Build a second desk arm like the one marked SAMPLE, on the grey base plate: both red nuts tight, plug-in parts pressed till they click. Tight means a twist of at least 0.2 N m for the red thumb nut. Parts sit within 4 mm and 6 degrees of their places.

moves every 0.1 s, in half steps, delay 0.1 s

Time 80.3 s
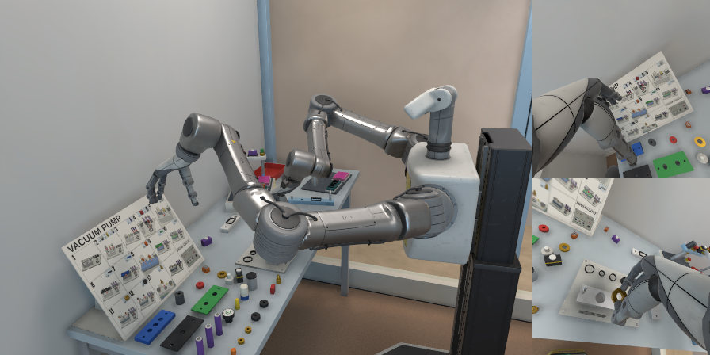C521 R504666574514598490420517558012t517532623i518572623m507549567r488546560e550588645 L431618519500600500595500470104t509510633i525388635m506387635r489387631e503609448

R534492609498454499500
R533492610500454500500e610508601
R531494609500454500500e615504587
R532494608500454500500
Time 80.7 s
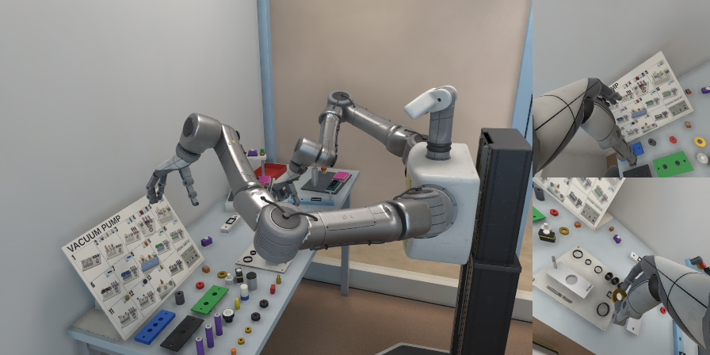C521 R511665597517598495405518527012t517532623i518572623m507549567r488546560e572590669 L431618519500600500595500470104t509510633i525388635m506387635r489387631e503609448

R532492608500454500500
R533492610500454500500
R533492610500454500500
R532492608500454500500
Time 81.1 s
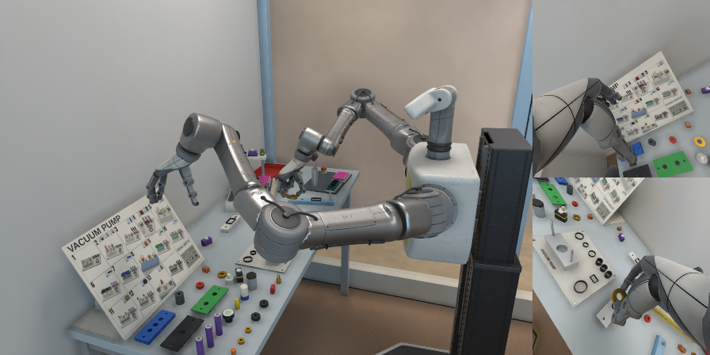C521 R518664620518598500402518495012t517532623i518572623m507549567r488546560e597591683 L431618519500600500595500470104t509510633i525388635m506387635r489387631e503609448

R532492608500452500500
R532492608503452499500e572492509
R532492608503452499500e560494505
R532492608501454498500e544500504
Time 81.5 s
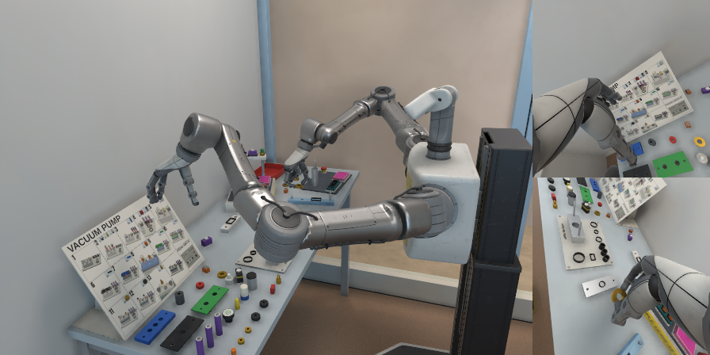C521 R524663643516599506409517462012t517532623i518572623m507549567r488546560e618590687 L431617519500600500595500470104t509510633i525388635m506387635r489387631e503609448

R532492608501454498500e532504503
R532492608501452498500e516504501
R533494606501452498500
R532492608501452498500
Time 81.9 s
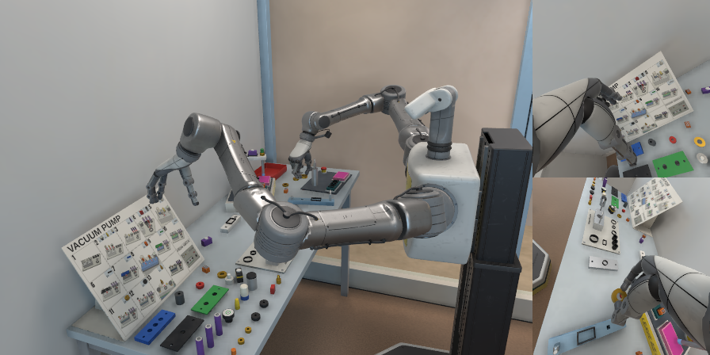C521 R531661666512599511427517434012t517532623i518572623m507549567r488546560e627591688 L431618519500600500595500470104t509510633i525388635m506387635r489387631e503609448

R534492609501452498500
R533492606502452497500
R533494606502452497500
R532494608502452497500e453510501
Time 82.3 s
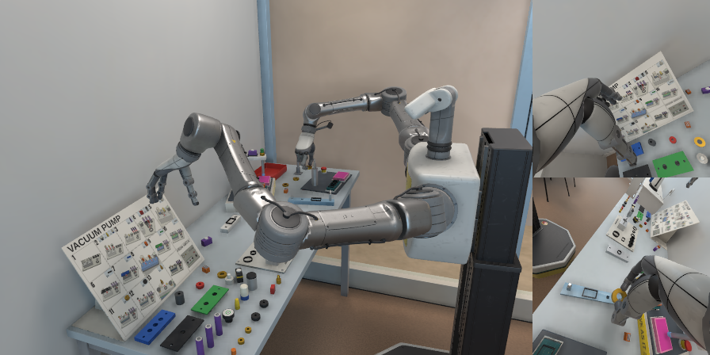C521 R538660689507599514453516413012t517532623i518572623m507549567r488546560e627593688 L431617519500600500595500470104t509510633i525388635m506387635r489387631e503609448

R532494608502452497500e447512500
R531492602502452497500e441516498
R532494598502456497500e433520498
R526498582504464498500e435520499
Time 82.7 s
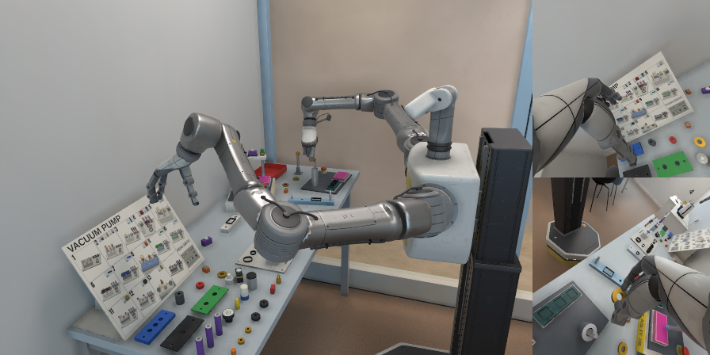C521 R543659710502599516480516403012t517532623i518572623m507549567r488546560e619596689 L431617519500600500595500470104t509510633i525388635m506387635r489387631e503609448

R519504560505472496500e442516496
R512508532503482495500e456516496
R505512511
R502512501
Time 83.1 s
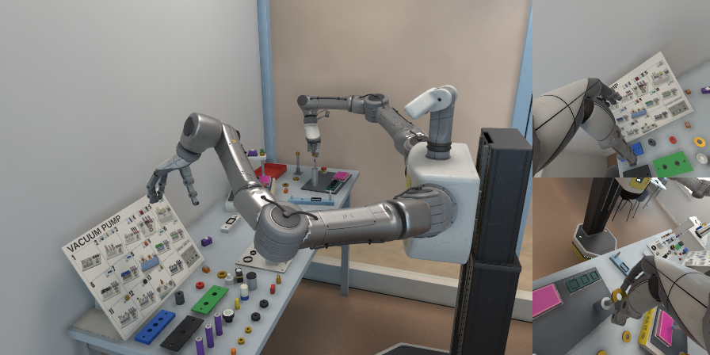C521 R548660726498599516505516401012t517532623i518572623m507549567r488546560e610599688 L431617519500600500595500470104t509510633i525388635m506387635r489387631e503609448

R501506498t501509497i501495499
Rt501506498i500497500m500500501
R501498496503500499500m500499502r501500501
Rr501500502
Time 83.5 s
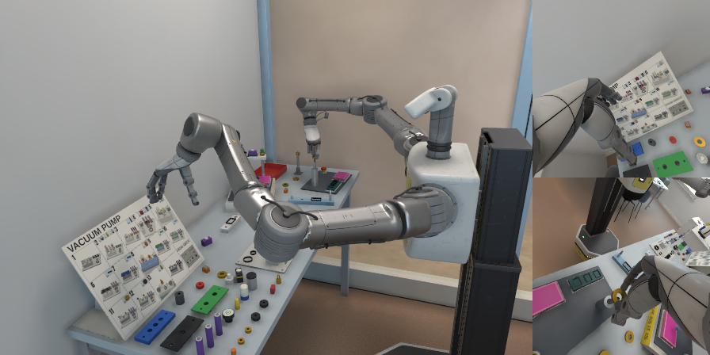C521 R548662727499599517506517402012t517532623i518572623m507549568r488546560e609600688 L431617519500600500595500470104t509510633i525388635m506387635r489387631e503609448

hold
hold
hold
hold
R500496493
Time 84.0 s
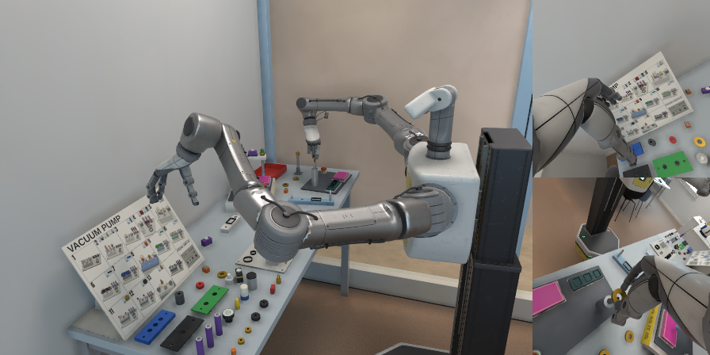C521 R548662727499598518506518402012t517532623i517573624m507548569r489546562e610600688 L431617519500600500595500470104t509510633i525388635m506387635r489387631e503609448

hold
R502496494
hold
hold
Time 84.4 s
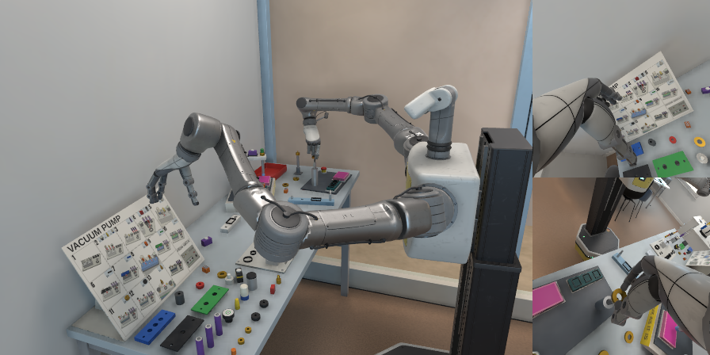C521 R548662726499598518506518402012t517532623i517573624m507548569r489546562e610599688 L431617519500600500595500470104t509510633i525388635m506387635r489387631e503609448

R498500499498500496500
R496504502497500493500
R497508501
R499510497499500497500
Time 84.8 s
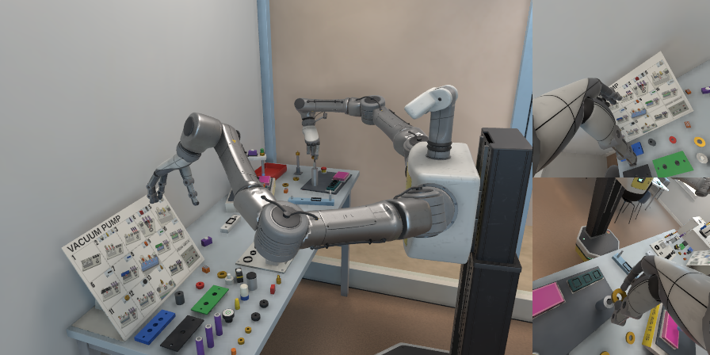C521 R548663727502599516506516401012t517532623i517573624m507548569r489546562e607600688 L431617519500600500595500470104t509510633i525388635m506387635r489387631e503609448

R502514497
R502518497
R501518498
R501514498
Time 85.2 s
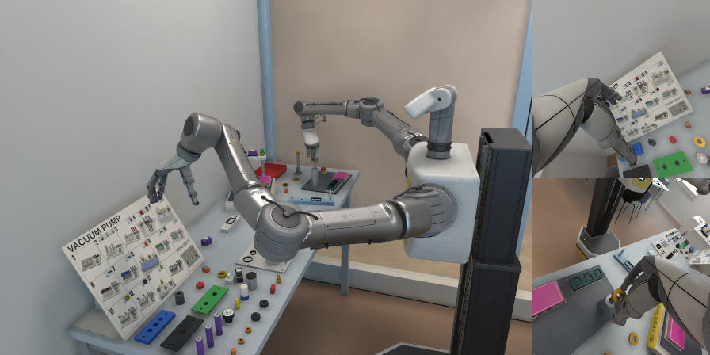C521 R548666727503599516506516401012t517532623i517573624m507548569r489546562e606602688 L431617519500600500595500470104t509510633i525388635m506387635r489387631e503609448

R502512497
R501514496
R502522497
R502530497
